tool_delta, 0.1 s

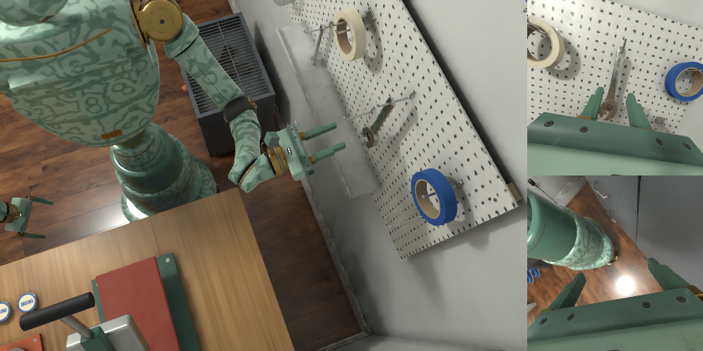R -779 1483 345, 47 88 5, -13 12 -98, 110. L 158 863 388, 93 -17 34, 34 -1 -94, 41. Camera 2252, 0 95 33, 100 0 0

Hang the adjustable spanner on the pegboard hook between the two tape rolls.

R500500500 L503500488501500500500
